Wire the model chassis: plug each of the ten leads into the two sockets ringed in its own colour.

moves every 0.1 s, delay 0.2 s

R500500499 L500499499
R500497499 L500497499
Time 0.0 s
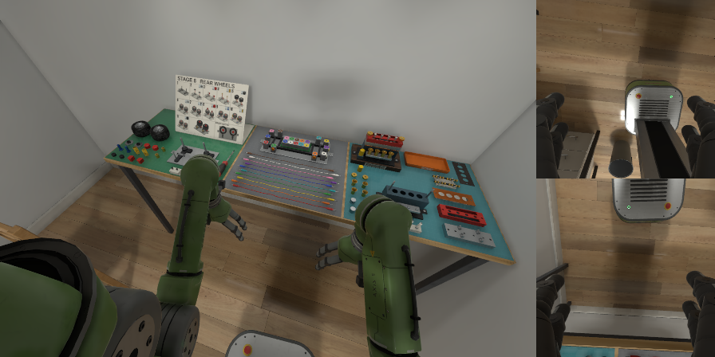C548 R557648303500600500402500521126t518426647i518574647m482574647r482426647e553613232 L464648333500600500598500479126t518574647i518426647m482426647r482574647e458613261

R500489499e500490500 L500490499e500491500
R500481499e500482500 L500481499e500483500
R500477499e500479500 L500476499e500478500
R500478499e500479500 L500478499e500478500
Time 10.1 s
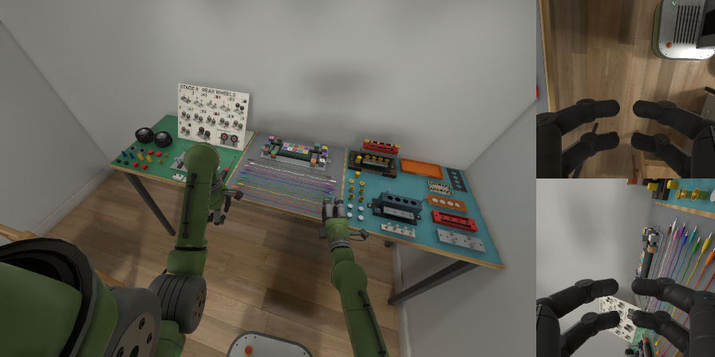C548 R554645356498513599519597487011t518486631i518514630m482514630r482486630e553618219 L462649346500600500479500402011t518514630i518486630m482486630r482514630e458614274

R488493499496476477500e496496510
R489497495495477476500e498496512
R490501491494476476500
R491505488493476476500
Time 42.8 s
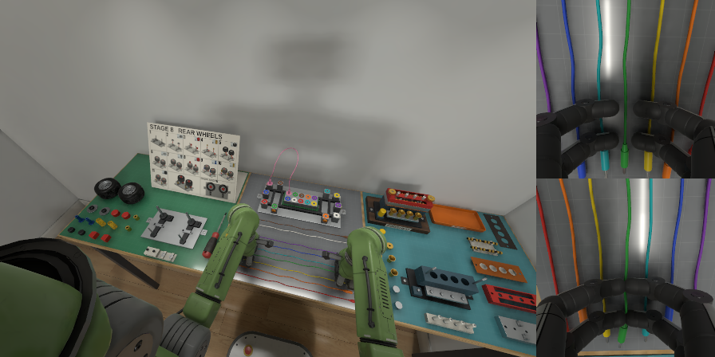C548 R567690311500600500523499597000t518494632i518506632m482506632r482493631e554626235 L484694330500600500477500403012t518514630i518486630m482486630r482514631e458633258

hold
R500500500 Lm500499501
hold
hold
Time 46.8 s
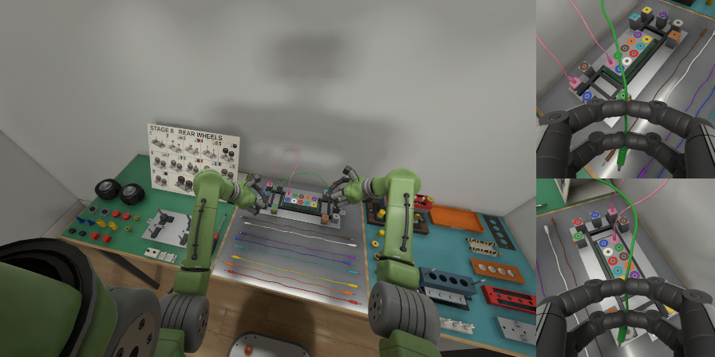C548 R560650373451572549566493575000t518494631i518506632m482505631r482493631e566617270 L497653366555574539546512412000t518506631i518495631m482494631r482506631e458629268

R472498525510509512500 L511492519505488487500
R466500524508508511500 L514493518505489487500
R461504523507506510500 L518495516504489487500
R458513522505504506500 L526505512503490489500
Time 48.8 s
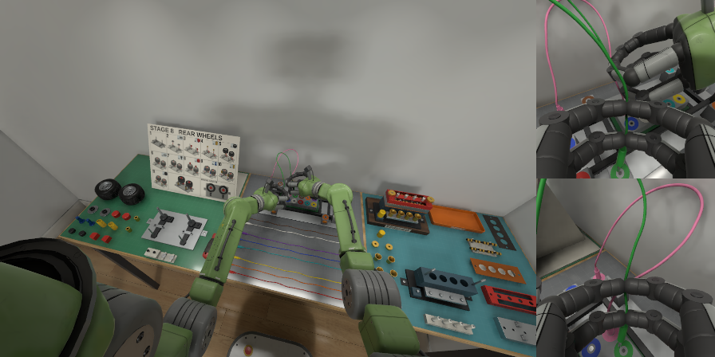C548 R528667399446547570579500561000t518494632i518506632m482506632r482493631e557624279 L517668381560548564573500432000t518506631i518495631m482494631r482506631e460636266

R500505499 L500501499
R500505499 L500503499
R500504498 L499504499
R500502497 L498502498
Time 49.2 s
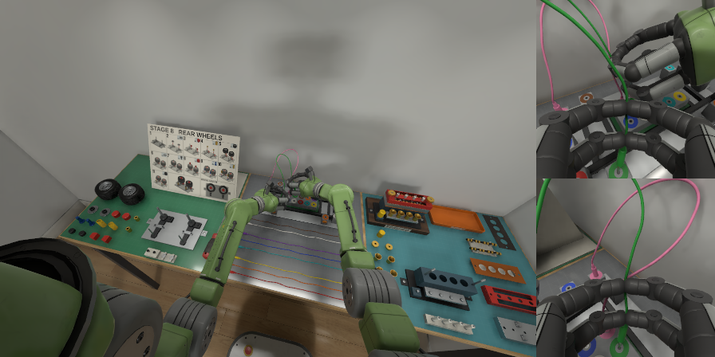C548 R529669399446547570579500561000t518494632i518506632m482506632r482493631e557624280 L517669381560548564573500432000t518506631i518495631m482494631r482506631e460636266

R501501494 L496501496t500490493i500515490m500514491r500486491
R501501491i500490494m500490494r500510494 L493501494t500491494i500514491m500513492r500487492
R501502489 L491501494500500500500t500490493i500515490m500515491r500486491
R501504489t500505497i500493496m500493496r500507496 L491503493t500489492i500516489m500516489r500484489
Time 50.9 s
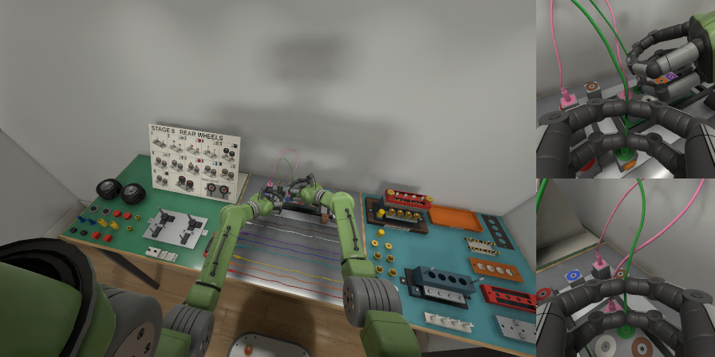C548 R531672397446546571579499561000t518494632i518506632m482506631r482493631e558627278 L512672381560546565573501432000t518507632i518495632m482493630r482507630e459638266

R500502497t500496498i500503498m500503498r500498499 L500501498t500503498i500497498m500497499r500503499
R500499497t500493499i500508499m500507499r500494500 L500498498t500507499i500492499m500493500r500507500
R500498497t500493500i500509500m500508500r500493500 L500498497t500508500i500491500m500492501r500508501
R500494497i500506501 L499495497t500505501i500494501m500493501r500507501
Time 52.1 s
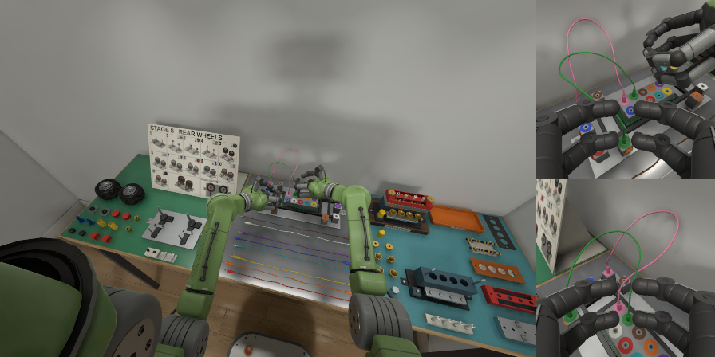C548 R536652383447550568578498562012t518486631i518514631m482514630r482485630e558626262 L506652371560553559568506427012t518515630i518486631m482486631r482514631e458633259

R506500461492492485500 L490501481497512515500
R507503462492491485500 L490504480497512515500
R508504463492491485500 L490506480497512515500
R510505463492491484500 L490507480497512515500
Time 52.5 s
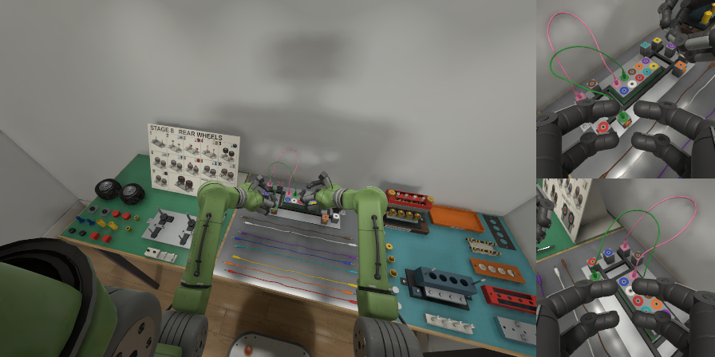C548 R539650365452566557570490571012t518486631i518514631m482514630r482486630e557624254 L502651363556569547551516416012t518514630i518486631m482486631r482514631e458630260

R512506464492491484500 L490508480497512515500
R514507465491492485500 L490508480497512515500
R517508466491492485500 L490509480497512515500
R519509468492491485500 L489510481497512515500
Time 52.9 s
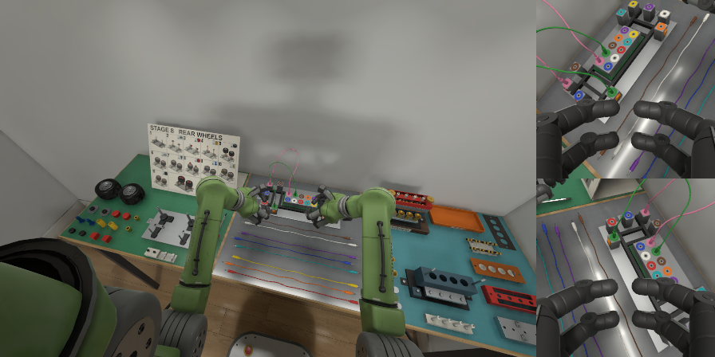C548 R544653349463582544558483580012t518486631i518514631m482514630r482486630e556622248 L497654354546582535531522407012t518514630i518486631m482486631r482514631e458628260

R520511469492491484500e498492490 L490512482498512515500e501499501
R521512471492492484500 L491515483498512515500
R521515472492492485500 L492517485497511514500
R521520473492492485500 L493520486497511515500
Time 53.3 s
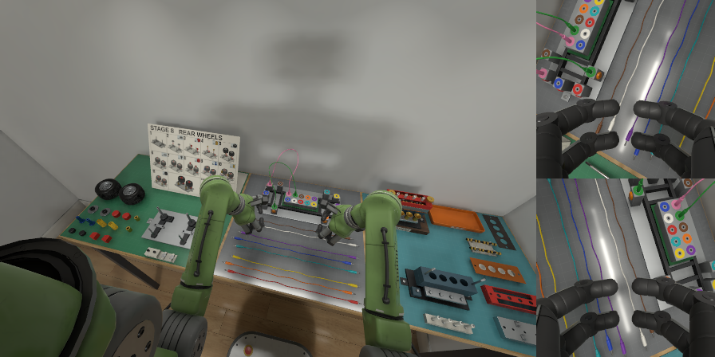C548 R553658336478593530544481588012t518486631i518514631m482514630r482486630e555620242 L492660346532592525509523403012t518514630i518486631m482486631r482514631e458628259

R520526474492492485500 L494521488497511515500
R519533476492493486500 L494524488497511514500
R517538479495495490500 L494531488498510513500
R514540482497497494500 L494536488499508510500
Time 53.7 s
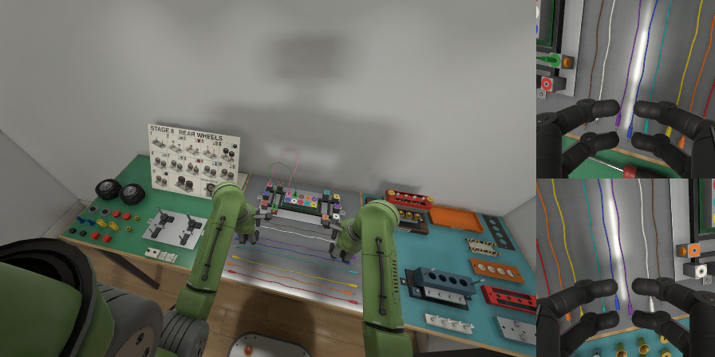C548 R562668324496598518529484594012t518486631i518514631m482514630r482486630e554623238 L489669340514598516488518402012t518514630i518486631m482486631r482514631e459629259

R510532487 L495530491499505506500
R505521492 L496520495
R502510496 L498510498
hold
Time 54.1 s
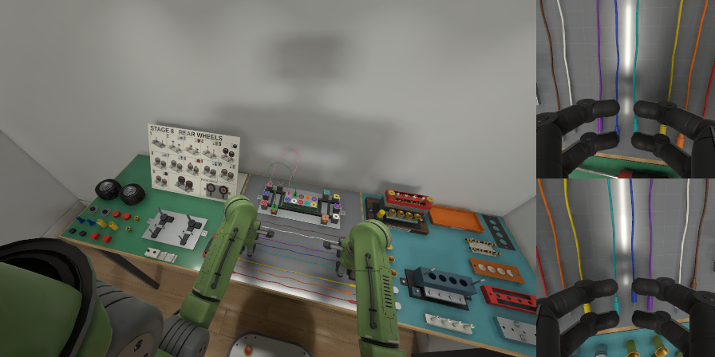C548 R568683318503599514524486596012t518486631i518514631m482514630r482486630e553627233 L486683336503599513476514404012t518514630i518486631m482486631r482514631e458633256

hold
hold
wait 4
R499510497500498500500 L500510498500496500500
R499520495500496500500 L499520497500494500500
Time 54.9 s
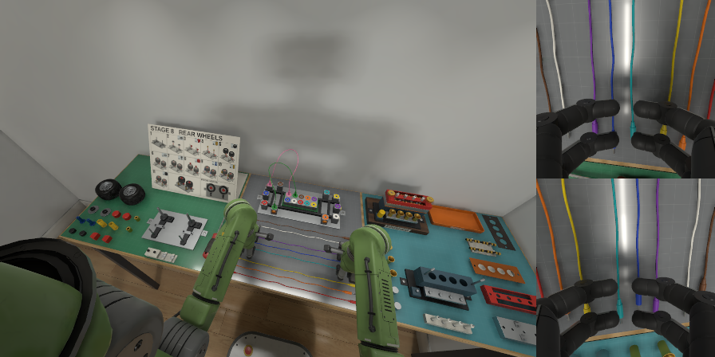C548 R568685317503599514524486596012t518486631i518514631m482514630r482486630e553627233 L486685336504599513476514404012t518514630i518486631m482486631r482514631e458633256

R499521496500496500500 L499521498501495500500
R499516498 L500517499501497500500
R499512499 L500512499
R500509498 L499508499
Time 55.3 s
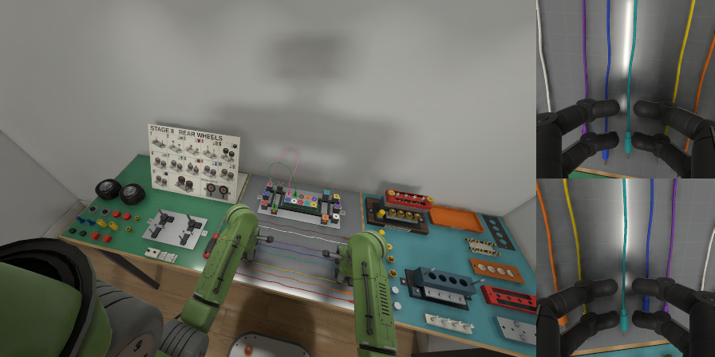C548 R568692316503599513520486597012t518486631i518514631m482514630r482486630e553630232 L485692336502599514482514403012t518514630i518486631m482486631r482514631e457635255

R500505499 L499504499
hold
Rr500500501 L500501499
Rm500501501 Lt500500501
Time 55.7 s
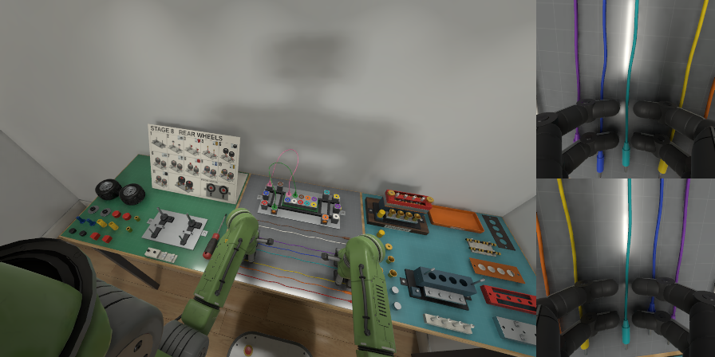C548 R568695316503599514520486597012t518486630i518514631m482514630r482486630e553630232 L485695336502599514483514402012t518514630i518486631m482486631r482513630e457635255

Lr500501501
Lr500502501
Rt500500501
Rt500504501i500495500m500495500r500504501 Lt500496501i500505500m500505500r500496501
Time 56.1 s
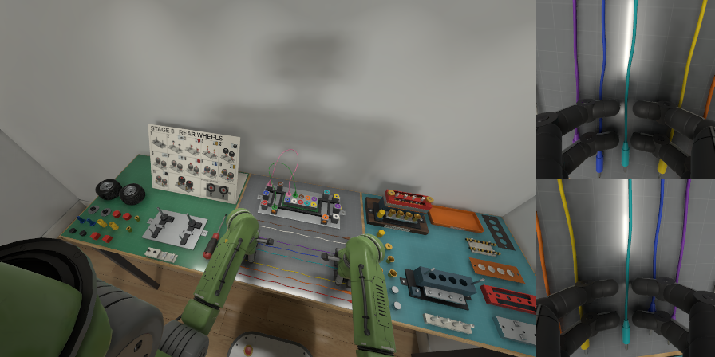C548 R568695316503599514520486597012t518486630i518514631m482514631r482486630e553630232 L485695336502599514483514403011t518514630i518486631m482486631r482513630e457635255

hold
Rt500504501i500494500m500495500r500504501 Lt500496500i500505500m500505500r500495500
Rt500503501i500494500m500495500r500504501 Lt500496500i500506500m500505500r500495500
Rt500503501i500494500m500495500r500504501 Li500505500m500505500r500495500
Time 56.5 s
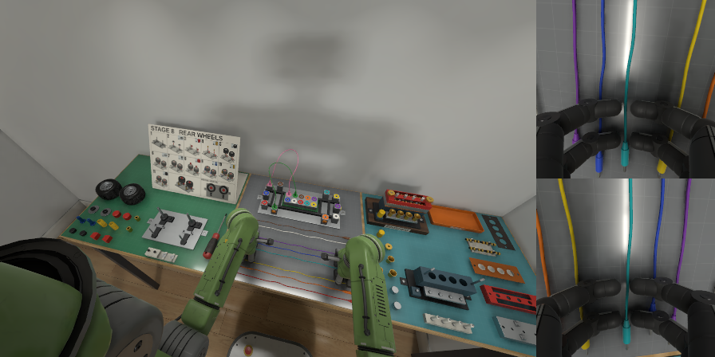C548 R568695316503599514520486597004t518490630i518510631m482510631r482490630e553630232 L485695336502599514483514402004t518510631i518490631m482490631r482510631e457635255

Rt500503500i500494499m500495499r500505500 Lt500497500i500506499m500505499r500495500
R500502499t500504500i500494499m500495500r500505500 Lt500496500i500506499m500506499r500495500
Rt500505500i500494499m500494500r500505500 Lt500495500i500506499m500506499r500494500
Rt500500499i500498499m500494499r500506500 Lt500499499i500503498m500502498r500498499
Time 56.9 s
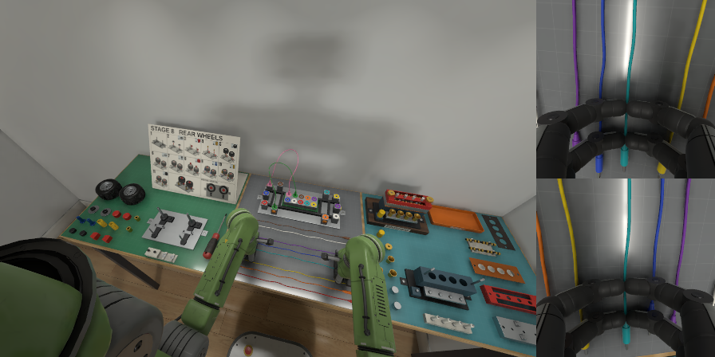C548 R568695316503599514520486597000t518493631i518505632m482507631r482493631e553630232 L485695336502599514483514402000t518507631i518494632m482493632r482507631e457635255

Rt500504497i500492495m500493495r500507496 Lt500495496i500509494m500509494r500492495
Rt500508494i500486491m500487491r500513492 Lt500491493i500515489m500515489r500486490
Rt500512492i500481487m500482487r500518488 Lt500488492i500519487m500519487r500482488
R500498501t500510493i500484489m500485489r500515490 L501496501
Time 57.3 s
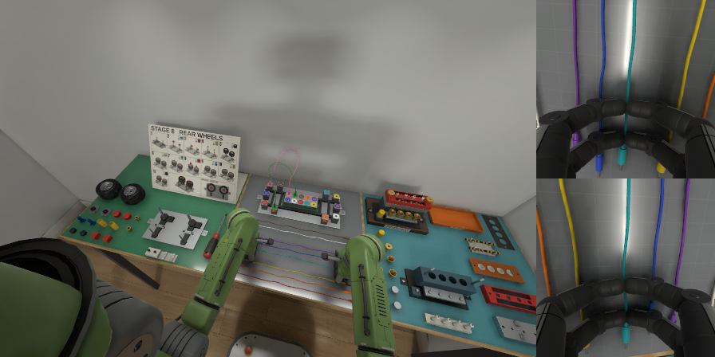C548 R568695316503599514520486597000t518493631i518505632m482506632r482493632e553630232 L486695336502599514483514403000t518507631i518494632m482493632r482506631e458635255

R501488504t500508496i500488493m500489493r500510494 L501486503
R502475510t500505497i500491495m500492495r500507496 L503474507500499499500t500491494i500515490m500515491r500486491
R502463518501501501500 L505462512500499498500t500494496i500511493m500510494r500491494
R503458524503503504500 L507456516501498496500
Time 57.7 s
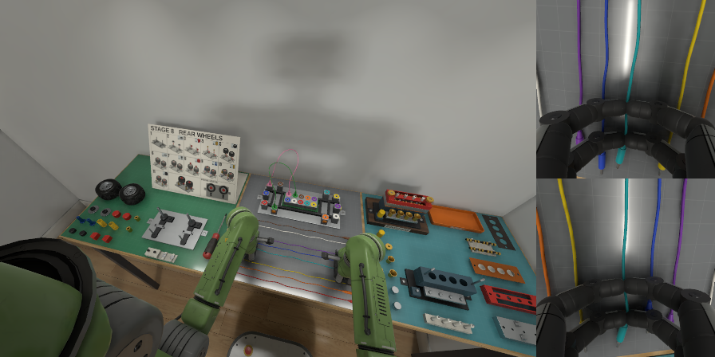C548 R568691317503599514520486597000t518493632i518505633m482506632r482494631e554629234 L486691337503599514483514402000t518507631i518494632m482493632r482506631e458634256

R504459528505505507500 L509457520501495493500m500511494r500490494
R504466529506508510500 L510462522501493489500t500495497i500509495m500509495r500492495
R503472529507509512500e508496522 L511467522502492487500
R503476528507510512500e508498519 L512472522502491486500r500491495
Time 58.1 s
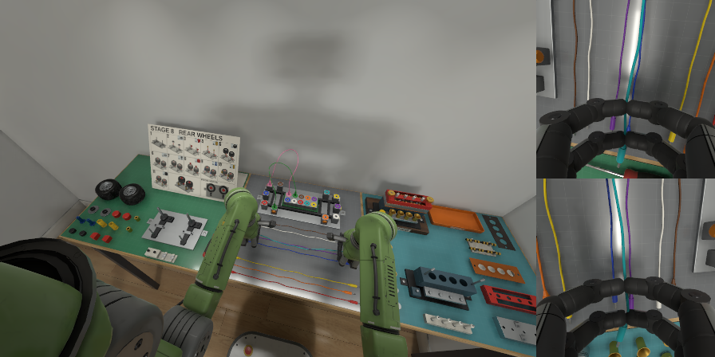C548 R570674329496598519526483595000t518493632i518505633m482506632r482494632e556624244 L490673345510598515490517402000t518507631i518494632m482493632r482507632e460629264

R504479528508510512500e508495518 L513477523502491485500t500494496i500510493m500510494r500490494
R504481529508510513500 L514480525502491485500i500511493
R504484530508510513500 L515483525502491485500t500493495i500512492m500512493r500489493
R503485531508510512500 L516485526503491485500t500492495r500488493e501501515
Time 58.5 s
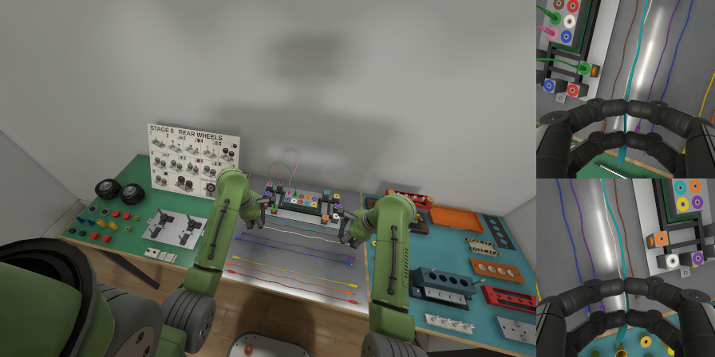C548 R571664342482593531544479588000t518493632i518505633m482506632r482494632e560622251 L496662355528594521507519402000t518507631i518494632m482493632r482507632e461626271

R503487532508510512500e505501509 L517487526503491485500i500513491m500513492r500487492e501504515
R504488532509510512500 L519488525502491485500t500491494i500514490m500514491r500486491
R504489532508510512500 L520488524503490485500i500515490
R504491532508510513500 L521490522503490485500t500493495i500512492m500511493r500489493
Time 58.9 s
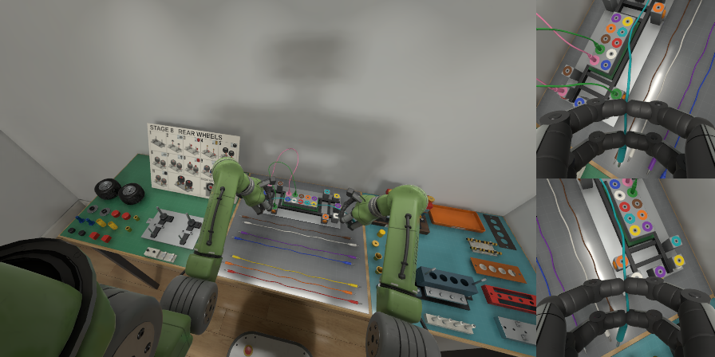C548 R572657356471585544560480577000t518493632i518505633m482506632r482494632e563620258 L503654367545585528524519405000t518507631i518494632m482494632r482507632e461625278

R504492531509510513500 L523491520503491485500t500495497i500509495m500508495r500492495
R504492531509510512500 L525492518503491486500
R502492532508511512500 L527494515503491485500i500510494m500509495r500491495
R502492531508511512500 L528495512503491485500t500494496m500510494r500490494
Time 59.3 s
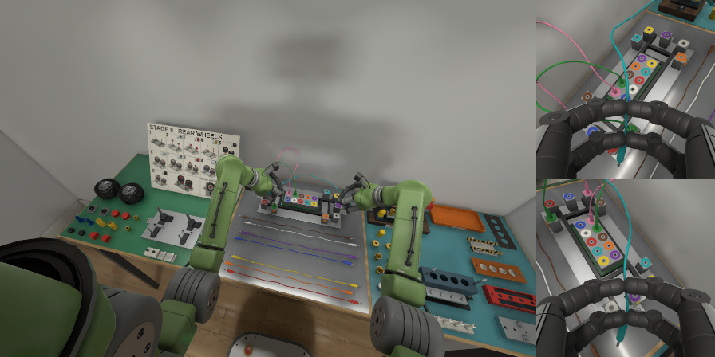C548 R574653371463572558574485565000t518493632i518505633m482506632r482494632e567619264 L514650377558572538541514410000t518507632i518494632m482493632r482507632e463626281

R501493531509510512500 L529496509503491485500t500493496i500511493m500511494r500489494
R500493533509510512500 L532499506502491486500t500493495i500512492m500512493r500488493
R497493537508510511500 L538501504502491486500t500492495i500513492m500513492
R490498538506508509500 L542506503502493488500i500514491r500487492
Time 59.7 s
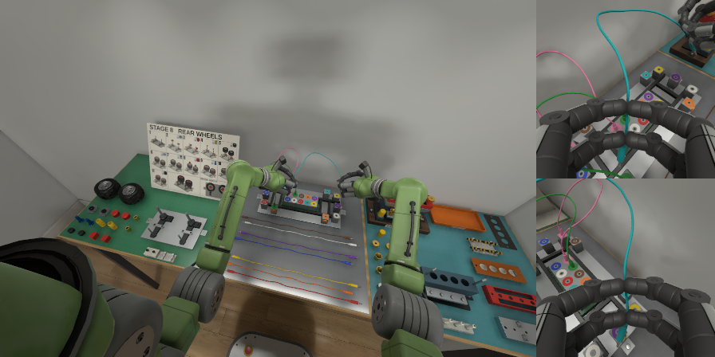C548 R575649386461558572585493552000t518493632i518505633m482506632r482494632e569619270 L526647383566558548555507417000t518507632i518494632m482493632r482507632e465628280

R480509533504505505500 L544515502502496493500t500491494i500514490m500514491r500486491
R476522524503503502500 L540526501501498497500t500493495i500512492m500512493r500489493
R482535514 L530534499501499499500t500495497i500509495m500508495r500492495
R490538505 L519534498t500494496i500510494m500509494r500491494
